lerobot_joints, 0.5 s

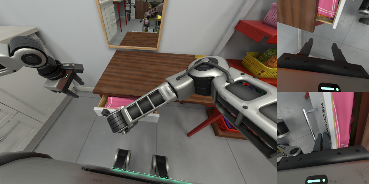R joints 82 -12 -120 101 -129 79 35, 323 94 685, 47 1 -89, 88 2 47, 4. L joints 86 86 -86 130 79 -80 -43, 360 329 842, 24 0 -97, -97 -2 -24, 60. Torso joints 295. Base. Head 8 50. Camera 115 11 1164, 64 9 -77, 14 -99 0
{"right_j1.pos": 82.2, "right_j2.pos": -12.0, "right_j3.pos": -120.0, "right_j4.pos": 101.2, "right_j5.pos": -129.1, "right_j6.pos": 78.9, "right_j7.pos": 35.4, "right_grip.pos": 4, "left_j1.pos": 85.5, "left_j2.pos": 85.6, "left_j3.pos": -86.5, "left_j4.pos": 130.4, "left_j5.pos": 79.2, "left_j6.pos": -79.9, "left_j7.pos": -43.2, "left_grip.pos": 54, "t1.pos": 295.2, "forward.pos": 0.0, "left.pos": 0.0, "turn_left.pos": 0.0, "pan.pos": 8.0, "tilt.pos": 50.0}

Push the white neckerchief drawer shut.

{"right_j1.pos": 82.4, "right_j2.pos": -12.0, "right_j3.pos": -121.0, "right_j4.pos": 99.6, "right_j5.pos": -131.6, "right_j6.pos": 78.3, "right_j7.pos": 35.5, "right_grip.pos": 7, "left_j1.pos": 85.5, "left_j2.pos": 85.5, "left_j3.pos": -86.5, "left_j4.pos": 130.2, "left_j5.pos": 79.2, "left_j6.pos": -79.9, "left_j7.pos": -43.3, "left_grip.pos": 54, "t1.pos": 295.2, "forward.pos": 0.0, "left.pos": 0.0, "turn_left.pos": 0.0, "pan.pos": 8.0, "tilt.pos": 50.0}
